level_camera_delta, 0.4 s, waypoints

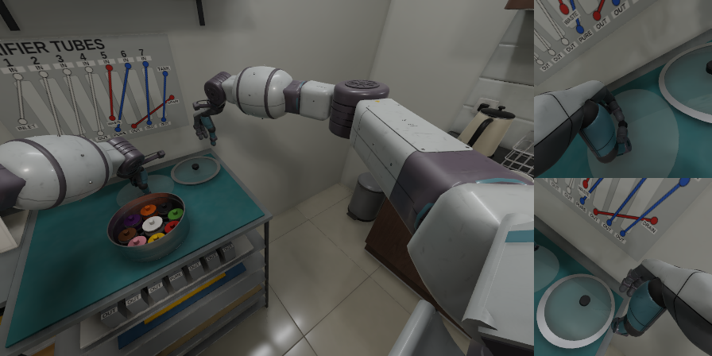R -253 417 800, -1 100 0, -69 0 72, 60, tips 22 18 153, 33 99 155, 9 99 154. L -476 540 601, 0 100 0, 69 0 -72, 4, tips 24 -38 133, 27 -71 135, 9 -55 80. Base. Camera 1417, 0 62 78, 100 0 0

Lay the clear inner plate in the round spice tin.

R500499499500500500487t500506500i500492500m500491500 L497435505500500500496t501495498i501506497m500500499 B500500500
